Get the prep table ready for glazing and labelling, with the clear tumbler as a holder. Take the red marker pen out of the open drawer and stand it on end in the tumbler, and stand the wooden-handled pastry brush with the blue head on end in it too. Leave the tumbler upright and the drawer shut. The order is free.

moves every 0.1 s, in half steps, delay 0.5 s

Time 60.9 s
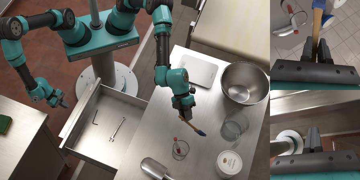C561 R400919453565571472461499408000 L557842400523566428570438465016

L502482483488482530500
L502484488491482529500
L502486488493482530500
L501488489493482530500
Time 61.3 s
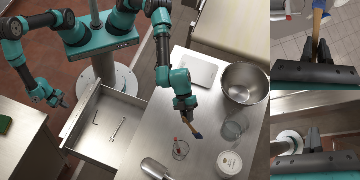C561 R400919453565571472461499408000 L558836395519564425588455484016

L501490489492484532500
L500490491492484532500
L500494491493484533500
L499496493493484533500
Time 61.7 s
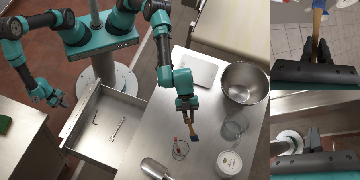C561 R400919453565571472461499408000 L558833392516562423596473498016

L499500493494486531500
L499502493494486531500
L499510493495486529500
L497518496497490521500
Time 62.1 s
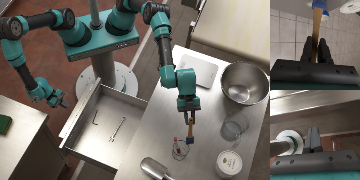C561 R400919453565571472461499408000 L558831390510561421599498511016

L498524499497494514500
L498518499498498508500
L500506500
hold
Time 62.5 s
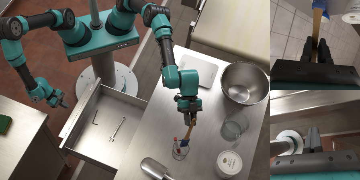C561 R400919453565571472461499408000 L558833389505559419595523522016

hold
L501516503
L503534506
L506544506
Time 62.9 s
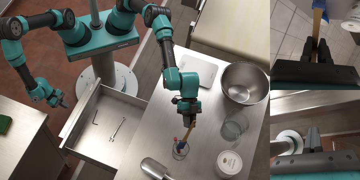C561 R400919453565571472461499408000 L558836389503558419593528524016

L507544504503500499500
L507546499
L506546497500500500500
L507546495
L507546495
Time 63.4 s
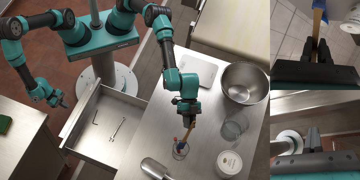C561 R400919453565571472461499408000 L558841389503558419593528524016

L506544497
L505536496
L502520496
hold
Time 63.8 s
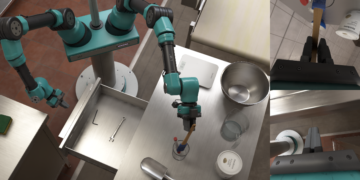C561 R400919453565571472461499408000 L560850389503559419593528524016

hold
L500500500
hold
L500504500
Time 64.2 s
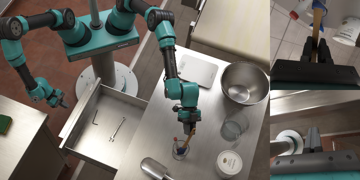C561 R400919453565571472461499408000 L561859388503559419593528524016

L500508500
L503510499
L503510499
L502512501
L500510500
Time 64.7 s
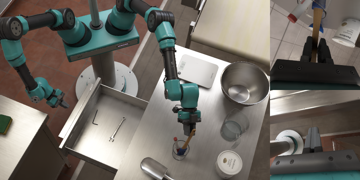C561 R400919453565571472461499408000 L561860388503559419593528524016

L500500500
hold
hold
hold
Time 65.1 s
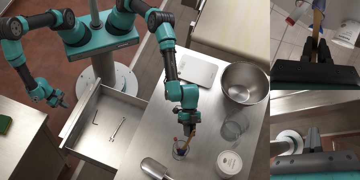C561 R400919453565571472461499408000 L561862388503558419593528524016

hold
hold
L500500500500500500526
hold
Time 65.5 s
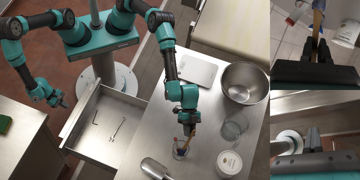C561 R400919453565571472461499408000 L561861388503559419593528524016

hold
hold
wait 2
R504500497 L500498504
R518500492 L499490518
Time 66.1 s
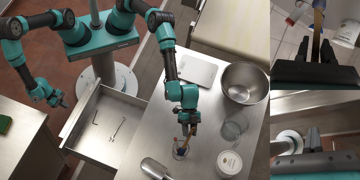C561 R400919453565571472461499408000 L561862388503559419593528524039

R535500487 L499480536
R539500483 L499470556
R539500483 L498462574500500500510
R536500484 L497456585
R542500482 L496452591500500500526
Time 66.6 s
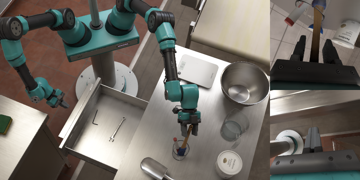C561 R400919453565571472461499408000 L561861389503559419593528524042

R554500477 L497452592
R566500470 L498456586502500501533
R581500465 L497466567
R596500459 L496476548
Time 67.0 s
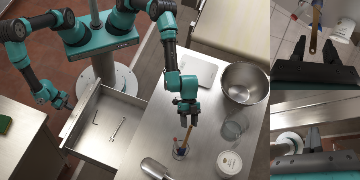C561 R408919450565571472461500408000 L560854402504558419593527524052

R602502456 L498488524
R602502456
R602502456
R604502457
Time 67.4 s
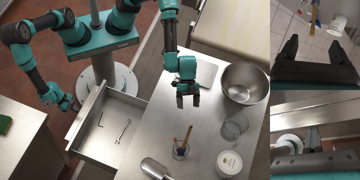C561 R419919445564571472461499408000 L560844421504559419593528524083

R605502455
R601502457
R597502460
R588502464
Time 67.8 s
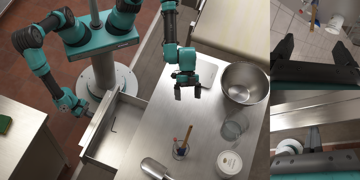C561 R440919436565571472460499408000 L559842426504559419593528524094

R576502469
R562502475 L502500501
R552502481
R544502483
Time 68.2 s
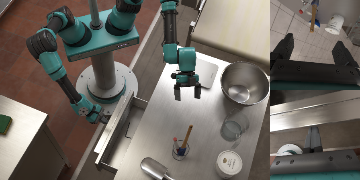C561 R461919427565571472460499408000 L559842426504559419593528524094

R537502486
R531502490
R525502491
R522502494
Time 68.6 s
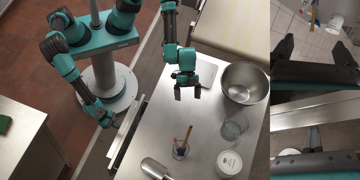C561 R475919420565571472460499408000 L560842426504559419593528524094

R515502497502498501500
hold
hold
hold
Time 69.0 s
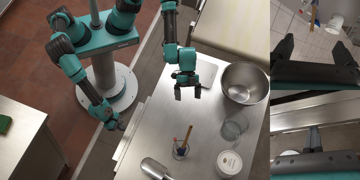C561 R481919418565571471460499408000 L560842426504559419593528524094

R509504500
R513504498
R516504495
R516504495
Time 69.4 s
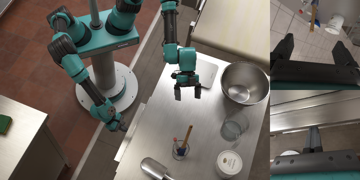C561 R483919417565571472460500408000 L560842426504559419593528524094

R516504495
R515504497
R515502497
R514502496
R514502496
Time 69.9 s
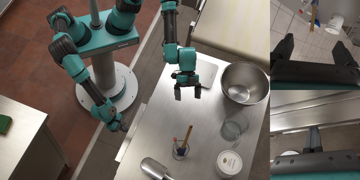C561 R484919416565571472460500408000 L560842426504559419593528524094

R511502497
R511502497
R515502494
R500500500 L500500500
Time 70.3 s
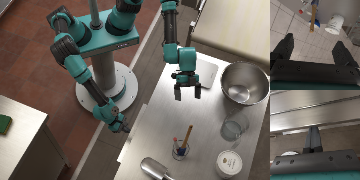C561 R487919415565571472461500408000 L560842426504559419593528524094

R500502500
hold
hold
R503502499 L500500500
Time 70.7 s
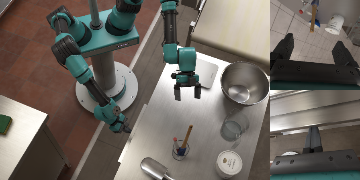C561 R488919415565571472461500408000 L559842426503559419593528524094

hold
R497500501500500500512
R482490508
R459478516500500500540 L500500500
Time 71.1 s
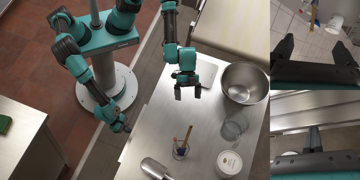C561 R488919415565571472461500408000 L560842426504559419593528524094

R438464525500500500540
R425456532500500500540
R423454533500500500540
R428458531500500500540
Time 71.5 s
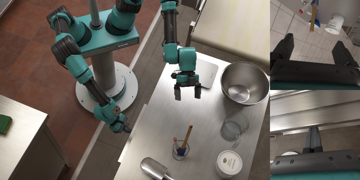C561 R488919416565571472461500408003 L560842426504559419593528524094

R444468524500500500540
R461478517502500501540
R482490508502500501533
hold
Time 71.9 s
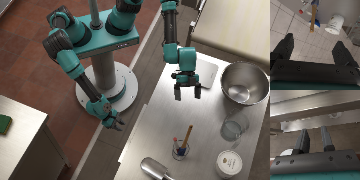C561 R474911421565571472461499408039 L559842426503559419593528524094

hold
hold
hold
hold
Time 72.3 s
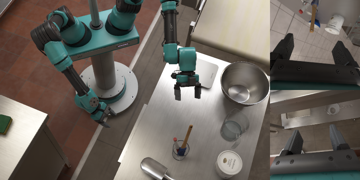C561 R463905426565571472460500408075 L560842426503559419593528524094

hold
hold
hold
hold
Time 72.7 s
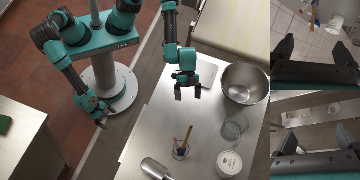C561 R463905426565571472460500408094 L560842426504559419593528524094

hold
hold
hold
hold
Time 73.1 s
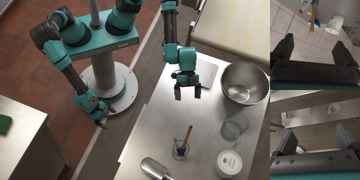C561 R463905426565571472460500408094 L560842426504559419593528524094

hold
hold
hold
hold
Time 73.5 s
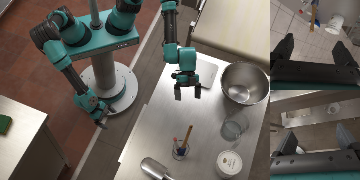C561 R463905426565571472460500408094 L560842426504559419593528524094

done
